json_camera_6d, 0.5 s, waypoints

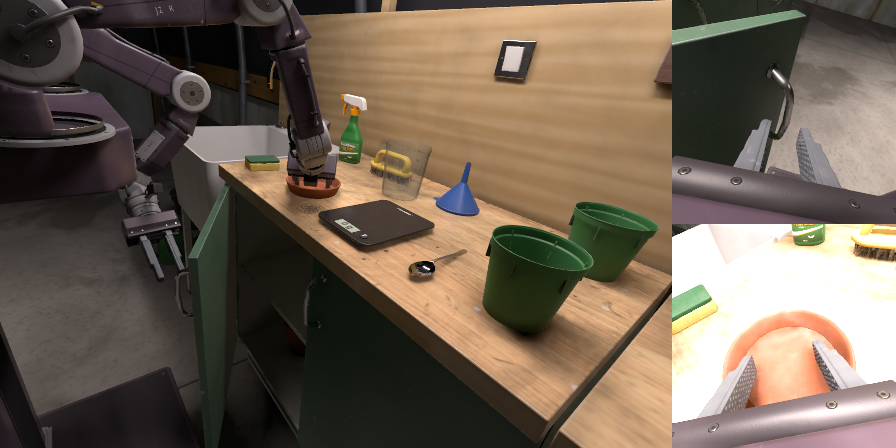R -62 -114 927, -6 18 98, 99 10 4, 70. L -366 107 766, 50 82 -29, -74 22 -64, 33. Camera 1196, 10 -90 -42
{"right": {"position": [-0.062, -0.114, 0.927], "rotation": [0.088, -0.978, 0.188, 0.994, 0.097, 0.039], "gripper": 0.070}, "left": {"position": [-0.366, 0.107, 0.766], "rotation": [0.458, -0.533, -0.712, -0.738, 0.219, -0.639], "gripper": 0.033}}

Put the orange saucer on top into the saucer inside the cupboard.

{"right": {"position": [-0.062, -0.113, 0.928], "rotation": [0.089, -0.978, 0.188, 0.995, 0.098, 0.037], "gripper": 0.070}, "left": {"position": [-0.374, 0.093, 0.771], "rotation": [0.458, -0.534, -0.711, -0.740, 0.215, -0.637], "gripper": 0.033}}
